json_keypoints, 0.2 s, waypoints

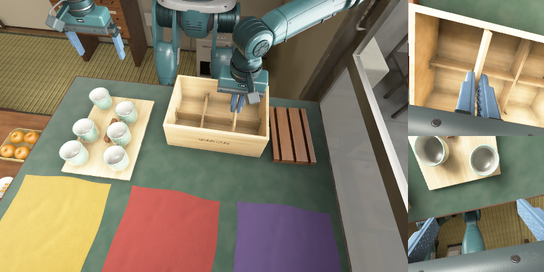R 357 -216 928, 0 0 -100, 0 -100 0, 110. L 460 182 874, 0 0 -100, -3 -100 0, 5. Base. Camera 847 132 1342, -52 -5 -85, -12 99 2
{"right": {"points": [357.2, -216.4, 1048.4, 357.2, -151.3, 928.4, 357.2, -281.3, 928.4]}, "left": {"points": [459.8, 182.3, 994.3, 459.9, 169.5, 874.3, 460.6, 194.5, 874.3]}, "base": [0.0, 0.0, 0.000]}

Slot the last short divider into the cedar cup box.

{"left": {"points": [459.7, 182.3, 979.3, 459.9, 172.0, 859.3, 460.5, 192.0, 859.3]}}
